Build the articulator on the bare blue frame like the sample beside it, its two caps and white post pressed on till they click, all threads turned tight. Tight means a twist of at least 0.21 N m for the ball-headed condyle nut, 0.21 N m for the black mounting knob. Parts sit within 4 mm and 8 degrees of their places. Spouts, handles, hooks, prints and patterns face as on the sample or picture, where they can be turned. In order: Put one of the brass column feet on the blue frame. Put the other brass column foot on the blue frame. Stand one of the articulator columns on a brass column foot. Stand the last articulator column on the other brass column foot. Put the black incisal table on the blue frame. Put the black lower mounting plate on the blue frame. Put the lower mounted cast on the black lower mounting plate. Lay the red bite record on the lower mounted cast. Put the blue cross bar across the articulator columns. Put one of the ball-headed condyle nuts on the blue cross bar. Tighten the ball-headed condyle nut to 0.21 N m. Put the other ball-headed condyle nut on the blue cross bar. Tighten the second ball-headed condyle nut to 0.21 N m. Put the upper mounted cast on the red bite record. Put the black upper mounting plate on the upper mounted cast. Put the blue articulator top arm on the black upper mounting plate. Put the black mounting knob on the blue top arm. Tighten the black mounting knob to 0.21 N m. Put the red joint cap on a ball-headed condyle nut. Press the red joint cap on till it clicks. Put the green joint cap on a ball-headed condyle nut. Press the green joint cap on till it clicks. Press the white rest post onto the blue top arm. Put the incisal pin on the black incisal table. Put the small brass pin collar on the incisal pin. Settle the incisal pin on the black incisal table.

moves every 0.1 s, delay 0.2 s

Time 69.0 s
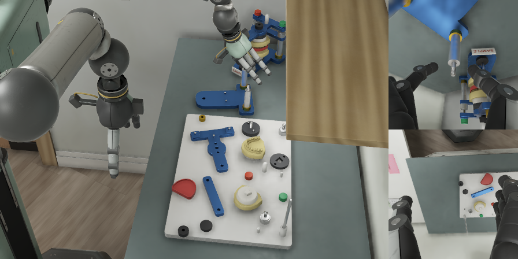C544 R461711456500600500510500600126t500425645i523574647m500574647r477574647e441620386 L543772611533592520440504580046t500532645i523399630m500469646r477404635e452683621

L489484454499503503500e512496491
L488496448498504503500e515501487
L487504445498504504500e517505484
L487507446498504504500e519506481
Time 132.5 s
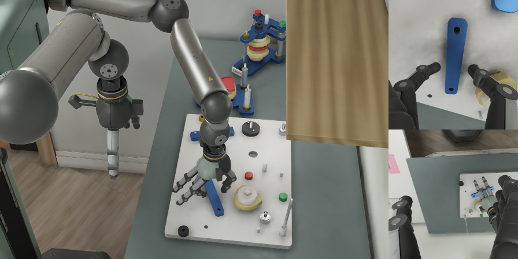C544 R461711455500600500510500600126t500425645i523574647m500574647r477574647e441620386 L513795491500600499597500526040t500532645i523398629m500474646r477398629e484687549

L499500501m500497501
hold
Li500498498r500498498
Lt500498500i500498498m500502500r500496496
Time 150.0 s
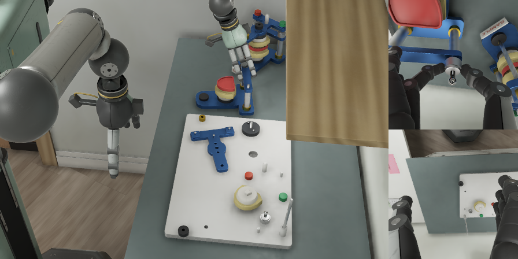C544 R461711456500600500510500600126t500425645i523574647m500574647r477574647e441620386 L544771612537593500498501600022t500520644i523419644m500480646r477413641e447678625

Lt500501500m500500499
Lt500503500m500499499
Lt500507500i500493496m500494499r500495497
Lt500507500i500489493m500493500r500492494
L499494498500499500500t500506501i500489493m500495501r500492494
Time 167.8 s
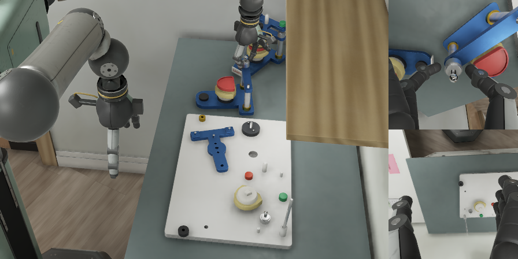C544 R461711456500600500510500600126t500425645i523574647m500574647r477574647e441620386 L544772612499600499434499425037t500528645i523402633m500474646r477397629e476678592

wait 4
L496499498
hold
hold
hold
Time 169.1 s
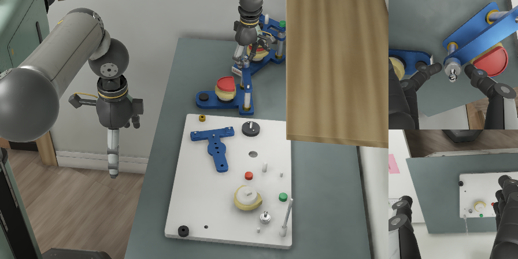C544 R461711456500600500510500600126t500425645i523574647m500574647r477574647e441620386 L544772612499600499434499425031t500525645i523402633m500477646r477397629e476678592

Lt500496500m500505500
Lt500496501m500499500
L497499499500503499500t500498499m500506498
L497499499500519499500t500492497i500498498m500515494r500503502
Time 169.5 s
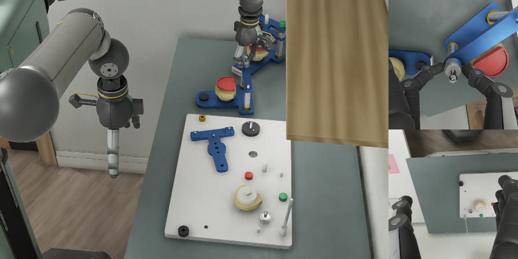C544 R461711456500600500510500600126t500425645i523574647m500574647r477574647e441620386 L544772612500600499434499425025t500522645i523402633m500480647r477397629e476678593

L497499499500537500500t500487494i500501501m500524490r500506505
L497499498500549500500t500486494i500504503m500524490r500506505
L498498498500554500500t500486495i500505503r500506505
L497498498500556500500i500505504r500506505
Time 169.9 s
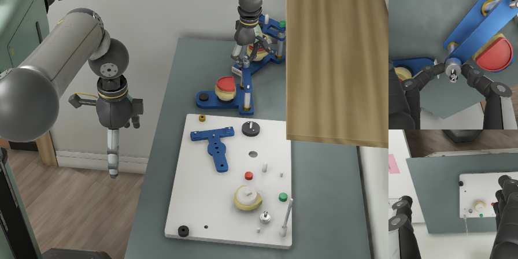C544 R461711456500600500510500600126t500425645i523574647m500574647r477574647e441620386 L544773612500600499411499454021t500520644i523404635m500482646r477401632e475676595

L497498498500557500500i500507504r500507505
L497498499500558500500i500507504r500507505e502497498
L497498499500557500500e503503496
L497499499500557500500i500506503r500504502
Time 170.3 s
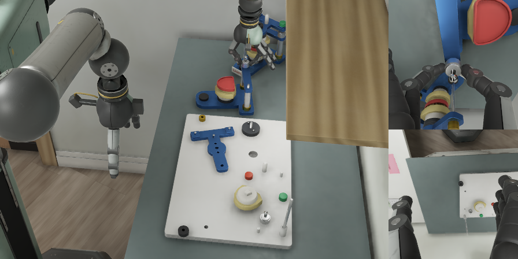C544 R461711456500600500510500600126t500425645i523574647m500574647r477574647e441620386 L544773612500600500407500537020t500520644i523412640m500482646r477409638e475672596

L497499499500557500500i500506503r500502501e503503495
L497498499500557501500
L497499499500558501500i500505502r500504502e504504493
L497499499500557500500e501506497
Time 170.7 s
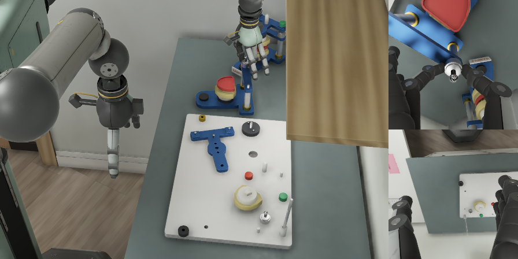C544 R461711456500600500510500600126t500425645i523574647m500574647r477574647e441620386 L544773612500600500467500594020t500520644i523419644m500482646r477413641e475672595

L497498499500556500500
L497499499500557500500r500503501e502502497
L497499499500558500500e502505497
L497498499500557500500r500503501
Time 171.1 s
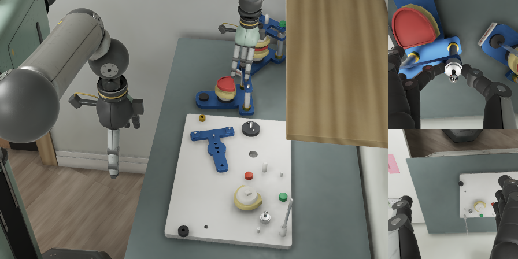C544 R461711456500600500510500600126t500425645i523574647m500574647r477574647e441620386 L544773612500600500550500587020t500520644i523422645m500482646r477417643e475672596

L498499499500557500500m500522491r500504501e502502496
L498499499500557500500e503505496
L498498499500556500500
L498499499500557500500e502501497
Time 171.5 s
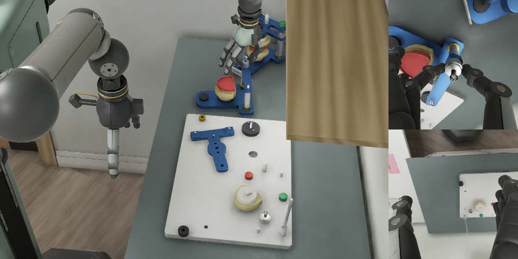C544 R461711456500600500510500600126t500425645i523574647m500574647r477574647e441620386 L544773612500600500598500519020t500520644i523423645m500482646r477422645e474672597

L498499499500556500500e503506496
L498499499500552500500e503508495
L498499499500545500500
L498499499500526500500
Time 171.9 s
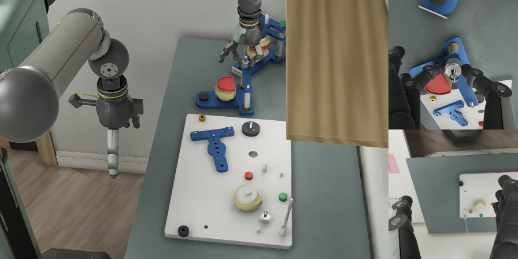C544 R461711456500600500510500600126t500425645i523574647m500574647r477574647e441620386 L544773612501600500579500439020t500520644i523423645m500482646r477423645e474673597

L498498499500509500500
Lt500488495m500519493
Lt500493497m500511496r500500501
L498499499500500500500t500494498m500509497
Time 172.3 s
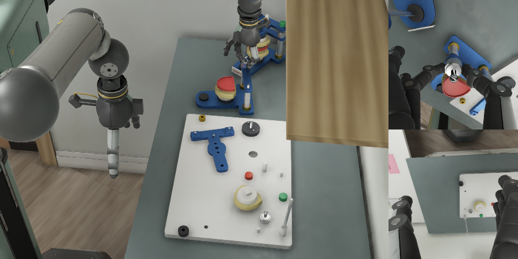C544 R461711456500600500510500600126t500425645i523574647m500574647r477574647e441620386 L544773612500600500555500417021t500520644i523423645m500482646r477423645e474672597

hold
Lt500497499m500505499
L498498499t500499500m500501500r500500499
L498498498500491500500t500501500m500499500
L498498498500475500500
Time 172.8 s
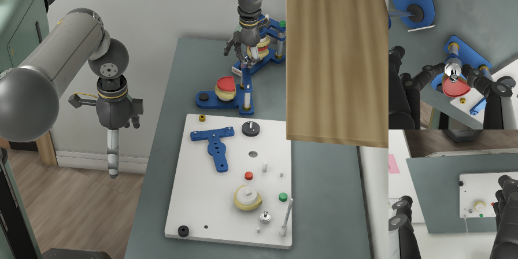C544 R461711456500600500510500600126t500425645i523574647m500574647r477574647e441620386 L544773612500600500555500417022t500521644i523423645m500481646r477423646e475672596

L497498498500460500500t500501500
L497498498500450499500t500501500i500498499m500500499r500498499
L498498499500445499500t500505500i500497499m500496500r500497499
L497498499500443500500t500506500i500488494m500493500r500489495
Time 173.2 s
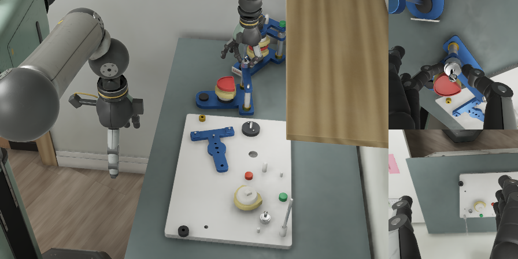C544 R461711456500600500510500600126t500425645i523574647m500574647r477574647e441620386 L544773612500600500585500448026t500523645i523423645m500479647r477423645e474675597

L497499498500443500500t500504500i500486492m500495500r500483490
L497499498500442500500t500502500i500486492
L497498499501443500500i500487491r500489492
L497498498501443500500t500501500i500490492r500493495e505507490
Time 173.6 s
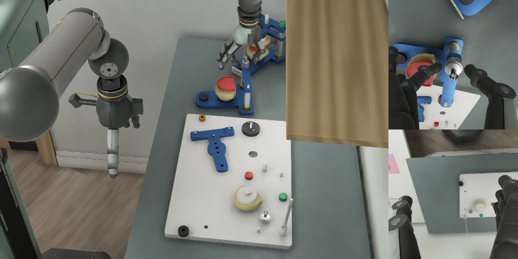C544 R461711456500600500510500600126t500425645i523574647m500574647r477574647e441620386 L544772612501600500595499530036t500527645i523411639m500474646r477410638e475678595

L497498498500442500500e504503491
L497499499500443500500r500497498e503499493
L498498499501443500500i500498498r500497498
L497498498501442500500r500497498e502498495
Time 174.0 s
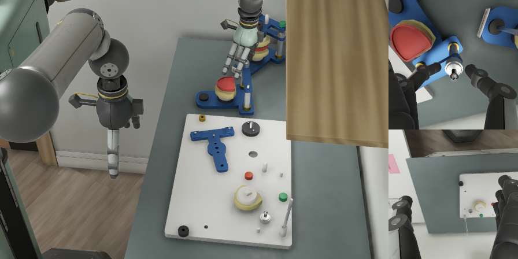C544 R461711456500600500510500600126t500425645i523574647m500574647r477574647e441620386 L544773612500600500538500592037t500528645i523402633m500474646r477401632e476679593

L497498497500442499500r500498498e500496503
L496498499500442499500i500497498r500499499e500499501
L496499499500443500500e503501494
L497499499500442500500i500496497e504501493
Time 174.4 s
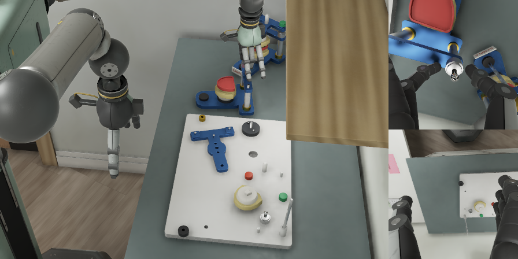C544 R461711456500600500510500600126t500425645i523574647m500574647r477574647e441620386 L544772612500600500454500589037t500528645i523403634m500474646r477398630e476678593

L498498498501442500500i500496496e503501492
L497498498501443500500
L497498499501443499500i500497497e502504496
L497499499500443499500i500498498e501502498
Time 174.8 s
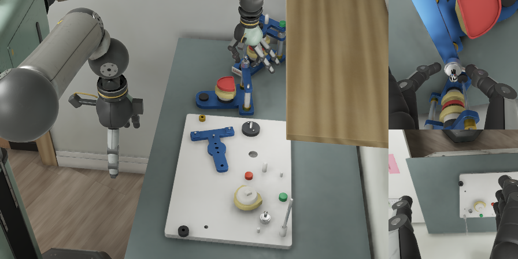C544 R461711456500600500510500600126t500425645i523574647m500574647r477574647e441620386 L544772612499600500403499522037t500528645i523400632m500474646r477398629e477679591

L496499499500446500500e501499497
L497498498500450500500e501500496
L497498498500463499500
L497499499500483500500i500497498
